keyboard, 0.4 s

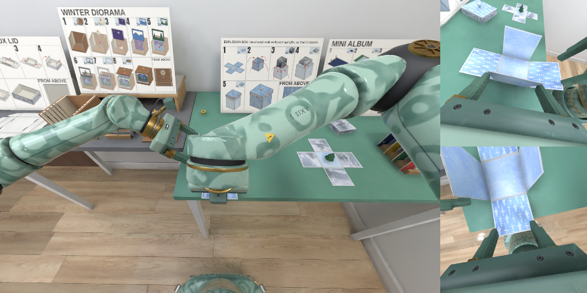R -2 353 168, 1 97 26, 100 0 -3, 67. L -76 347 297, 76 65 -1, -1 0 -100, 96. Base. Head 0 49. Camera 1262, 0 75 66, 100 0 0

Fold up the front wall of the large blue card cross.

R> f32 s26 x37 L> x11
